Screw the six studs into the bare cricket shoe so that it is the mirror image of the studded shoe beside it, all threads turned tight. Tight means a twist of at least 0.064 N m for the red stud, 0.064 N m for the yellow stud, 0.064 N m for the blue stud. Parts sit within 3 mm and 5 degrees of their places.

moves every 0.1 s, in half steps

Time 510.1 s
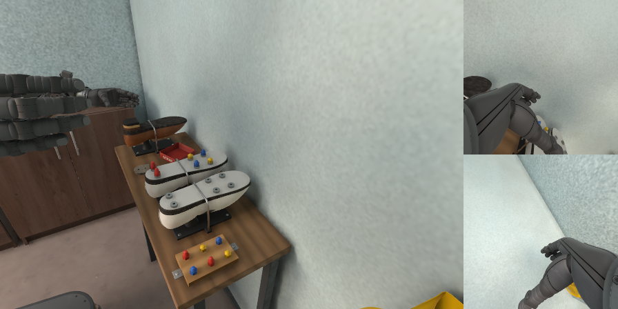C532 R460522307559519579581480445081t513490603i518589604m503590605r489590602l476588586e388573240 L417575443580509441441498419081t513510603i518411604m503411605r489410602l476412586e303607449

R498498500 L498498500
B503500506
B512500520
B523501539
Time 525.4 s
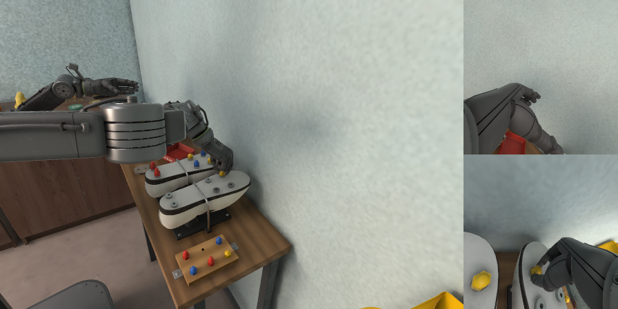C532 R497616409500600500598500480005t512527604i513552605m506538553r491536547l482535543e464549341 L409575476593509464464498407081t513510603i518411604m503411605r489410602l476412586e297608452

R498498500500470500500t500499500i500502500e501470488
R498498498500428500500t500498500i500502500
R498498498500392500500t500498500i500502500
R496498496500364500500t501496500i500503500
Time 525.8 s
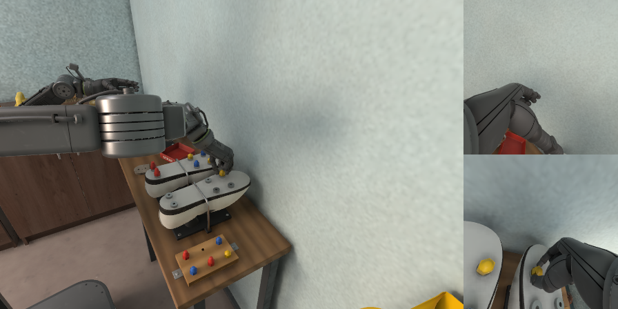C532 R497616409500600499600500509009t512525604i513555605m506538553r491536547l482535543e464545336 L409575476593509464464498407081t513510603i518411604m503411605r489410602l476412586e296607452

R496498496502354500500i500502500m500500501r500499501l500500501
R498498496502362500500t500497500m500499504
R498496498502374500500t500498500i500501500m500499506r500499505l500498504
R502494500502386500500m500499506r500499504l500499503
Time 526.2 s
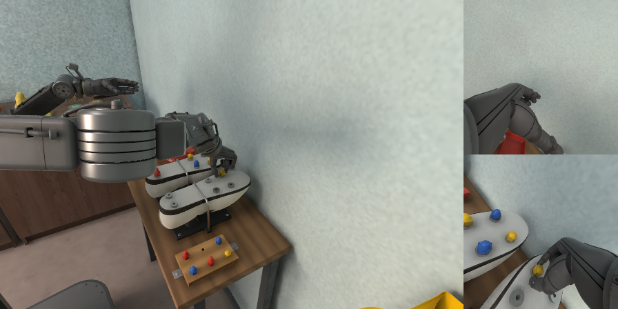C532 R497617408499600498565502576013t513522604i513557605m506537556r491535549l481534544e464544323 L409575475593509464464498407081t513510603i518411604m503411605r489410602l476412586e296607452

R504494502504390498500m500500505l501499505
R504494502504392500500m500500504r500500502e498560500
R502496500504388500500t500505500i500495500r500500504l501499503
R500496498504382500500
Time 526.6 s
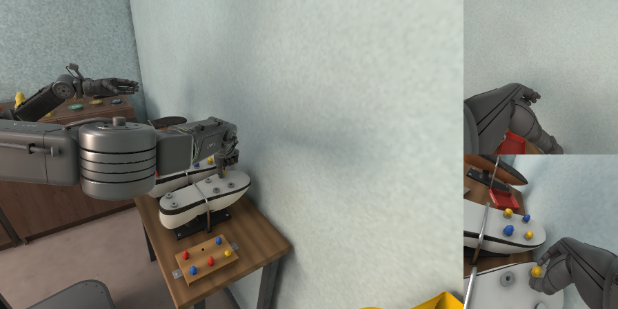C532 R498616409500600498512502599012t513522604i513557605m506536562r491534553l482533549e464551323 L409575475593509464464498407081t513510603i518411604m503411605r489410602l476412586e296607452

R496496500506392500500i500495500
R494496502506422500500t500504500i500499500
R494498500504454500500t500504500
R496498500500476500500t500505498i501493498
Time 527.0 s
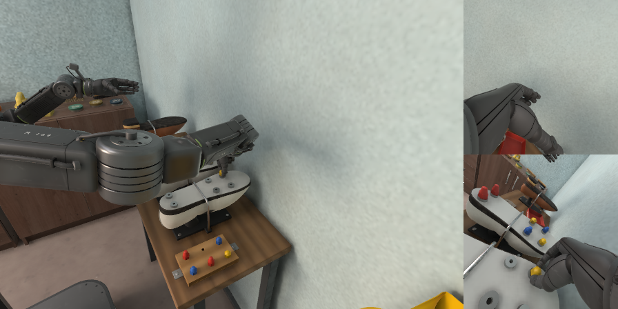C532 R497616409500600500464500593007t513526605i513554606m506536562r491534555l482533550e464558330 L409575476593509464464498407081t513510603i518411604m503411605r489410602l476412586e296608452

R498498500500506500500t501511496i502487496m500500498r500500498l500500498
R498500500498558500500t502516494i503482493m500500497
R498500498498600498500t502517494i503484494r500500498l501500498e503458432
R498498498500620498500t502517494m500500497r500500498l501501498
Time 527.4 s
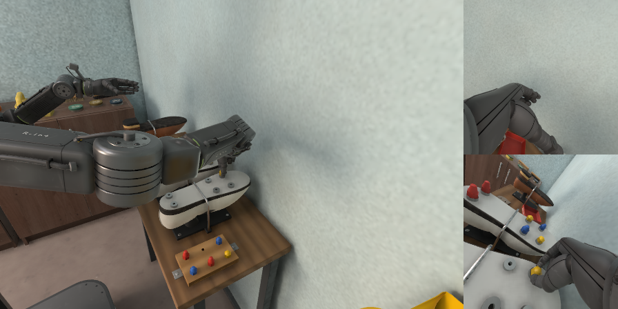C532 R498616409500600499475501597004t513527604i513550605m506536560r492534553l482533548e464556326 L409575476593509464464498407081t513510603i518411604m503411605r489410602l476412586e296607452

R496498498502618498500m500500497r500500498
R496500498504616500500r500500498l500500498
R494500498504616500500m500500497r500500498l500500498e502474496
R496498500504622500500
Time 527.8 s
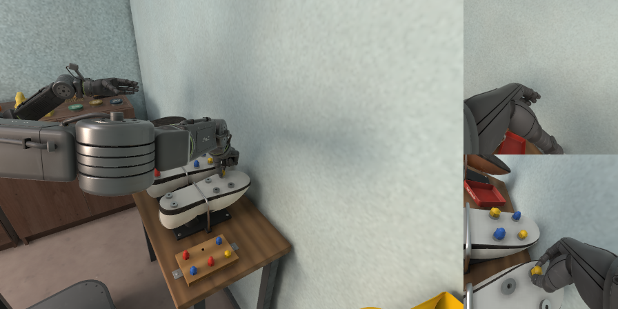C532 R497616409499600498546502589003t511528604i515551605m506537556r492534551l482533546e464547322 L409575476593509464464498407081t513510603i518411604m503411605r489410602l476412586e296608452

R498498500502632498500t504515495i501484494m500500498r500500498l500500498e505502538
R500498500502642496500
R498498500500650496500t506515495m500501498r500501498l500501498e501498594
R498498498500642496500e493484612 Le500500500
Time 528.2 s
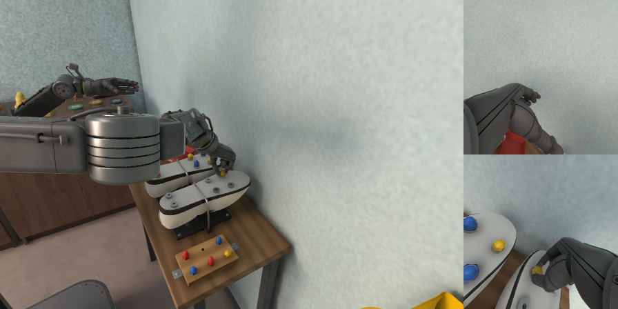C532 R497616409498600500594502534004t512528604i513552605m506537554r492534549l482533544e465548329 L409575475593509464464498407081t513510603i518411604m503411605r489410602l476412586e296608452

R496498498498612496500e490472604
R498498498498576496500t502510497i502489496e488468579
R498498498498544498500t500502499i501497499m500500501 Le502498502
Rt499499500i500501500l500499501
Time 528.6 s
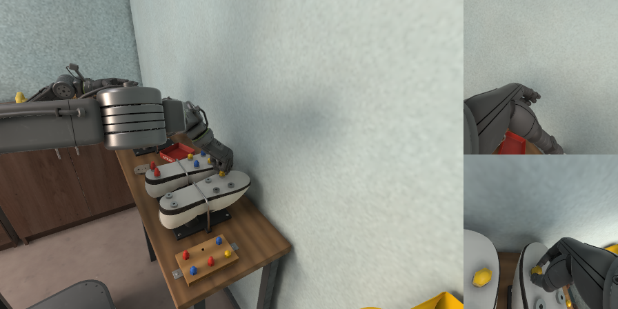C532 R497616409500600501599500485004t513528604i513552605m506538553r492535548l482534543e463543342 L409575476593509464464498407081t513510603i518411604m503411605r489410602l476412586e297608452

R498498498498494500500t500499500i500501500
R498500498498464500500t500498500i500501500
R498498498500420500500t500498500i500502500e508488444
R498498498500386500500t500496500i500503500
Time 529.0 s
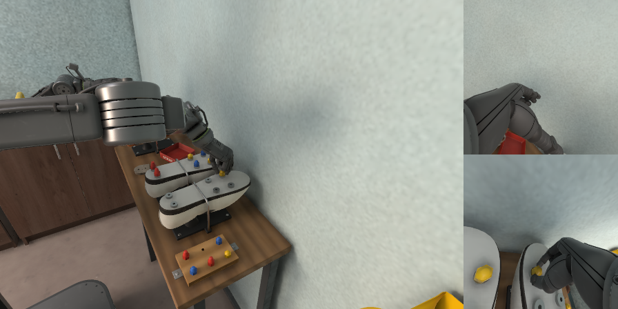C532 R497616409500600500600500490008t512526604i513554605m506538554r492535548l482533544e464542340 L409575476593509464464498407081t513510603i518411604m503411605r489410602l476412586e296607452

R498498496500362500500t500497500e505484406
R496498496500356500500t500497500m500499503r500499503l500500501
R496498496502366500500m500500505l500501503
R498496498502380500500i500501500l500500503
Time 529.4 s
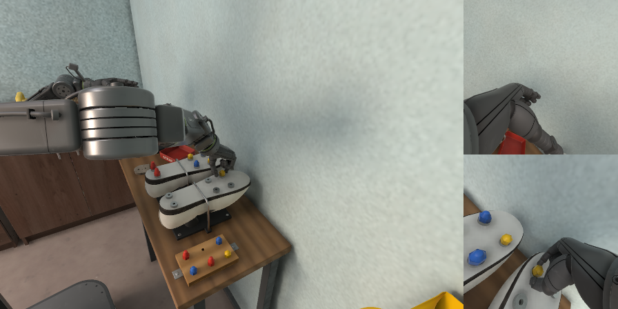C532 R497617409499600498581501558012t512522604i513557605m506537555r492534549l482533544e464540327 L409575475593509464464498407081t513510603i518411604m503411605r489410602l476412586e296608452

R502496500502392500500t501499501m499500505r500500502e500528470
R504494502504396498500m499500502e502560476
R504494502504396500500m500500502r500500502l501500501e501592484 Le504506502
R502496498504392500500t500504500i500496500m500500502r500500504l501499503
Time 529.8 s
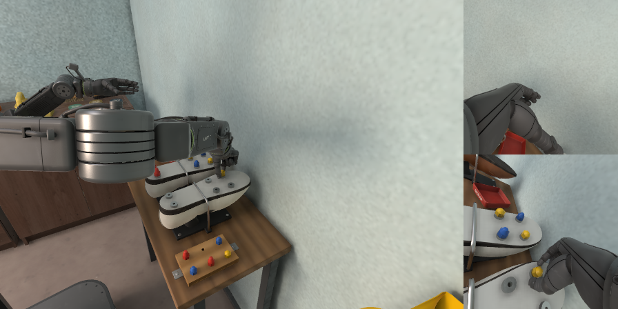C532 R497616409500600498533502594014t513521605i513558605m505537560r492534552l481533547e464546323 L409575476593509464464498407081t513510603i518411604m503411605r489410602l476412586e297608452

R500496498504380500500t500506500i500495500
R496498498504384500500l500500502
R494498500504412500500t500505500i500495500
R494498500504446500500t500502499i500497499
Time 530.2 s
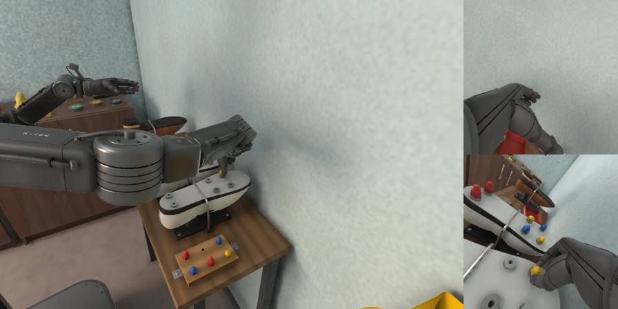C532 R498616409500600499467501594007t513526605i513554606m505537562r492534556l482533550e464557330 L409575476593509464464498407081t513510603i518411604m503411605r489410602l476412586e297608452

R496498500502472500500t501509497i501491497m500500499r500500499l500500499
R496498500500502500500t501516495i502486495m500500497r500500497l500500498
R498500498498552500500t502519493i503485494l501500498
R498498498498598498500i503485494m500500497l501500498
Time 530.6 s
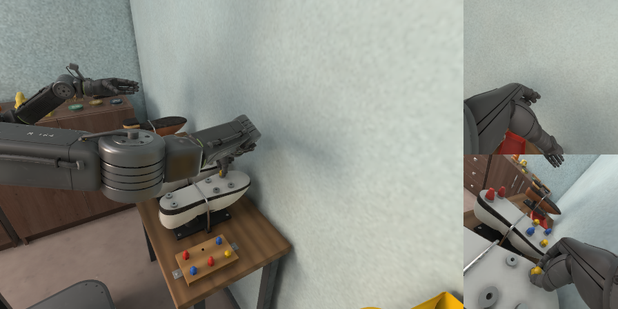C532 R497616409500600499463501593004t513527604i513551605m505537560r492534553l482533548e464558331 L409575476593509464464498407081t513510603i518411604m503411605r489410602l476412586e297608452

R498498498500620498500m500500497r500500498l501501498
R496498498502622498500t502517494r500500498e502442452
R496498500504618500500i501484494m500500497r500500498l500500498
R496498500504616500500
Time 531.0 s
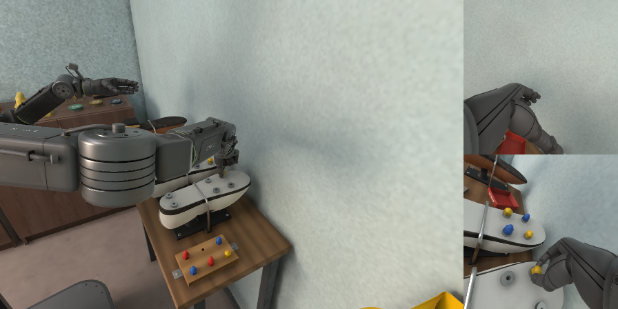C532 R498616408501600498520502598004t512528604i514552605m505537557r492534552l483534546e464550321 L409575475593509464464498407081t513510603i518411604m503411605r489410602l476412586e297608452

R496498500504618500500m500500498r500500498l500500498
R498498500504628498500m500500498r500500498
R498498500502640496500
R500498500502650496500m500501498r500501498l500501499
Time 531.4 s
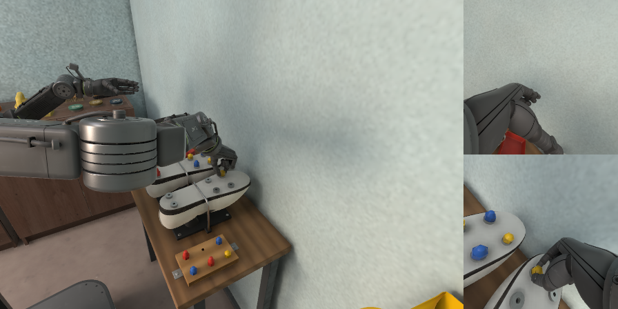C532 R497616409499600499582502557003t512529604i513552605m505537554r492534549l482534544e464548325 L409575476593509464464498407081t513510603i518411604m503411605r489410602l476412586e297608452

R498498500500646496500e498498606
R498498498500620498500e494486602
R498498498498588498500t502511496i502488496e491472586 Le500494500
R498498498498554498500t501503499i501496499
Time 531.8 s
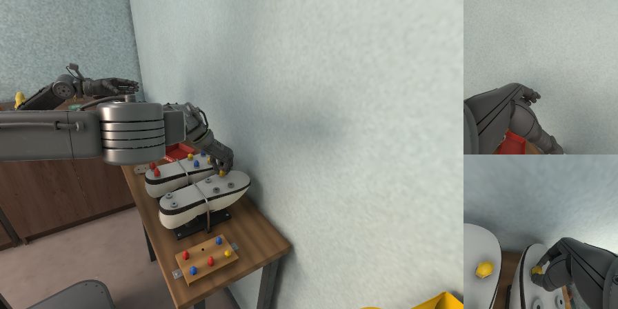C532 R497616409500600500600500491004t512528604i513552605m505538553r492535548l482535544e464547339 L409575476593509464464498407081t513510603i518411604m503411605r489410602l476412586e296607451

R498498498498532500500t500499500i500501500r500500501e493482540 Le502500504
Rt500499500i500501500
Rt500498500i499502500
R498498498500502500500t500498500i500502500
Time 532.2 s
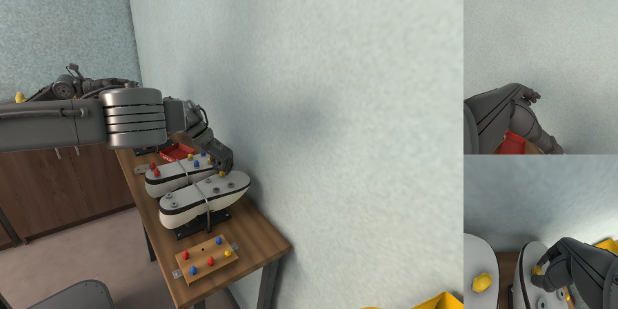C532 R497616409500600500598500478007t512527604i513554605m505538553r492535549l482535544e463544344 L409575476593509464464498407081t513510603i518411604m503411605r489410602l476412586e296607452

Rt500497500i500503500
Ri500503500
Rt501497500i500501500m500499503r500500502l500500501
R500498498500472500500t501497500m500499506l500500503e503490484
R500498498500426500500i500501500m500498506r500498503l500499503 Le502500500
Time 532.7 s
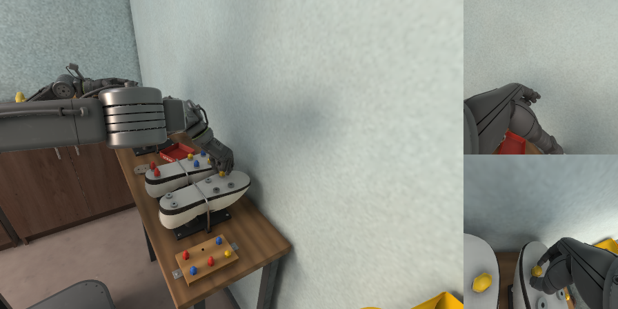C532 R497616409500600500598500480012t512522604i513557605m505537556r492535550l482535545e463544343 L409575476593509464464498407081t513510603i518411604m503411605r489410602l476412586e296607452

R498498498500384500500i500501500r500498503e509478414
R496500496500360500500m500499503l500498503
R496498496502356500500m500500502r500500502e503484414
R496498496502362500500m500500502r499501503l500500503
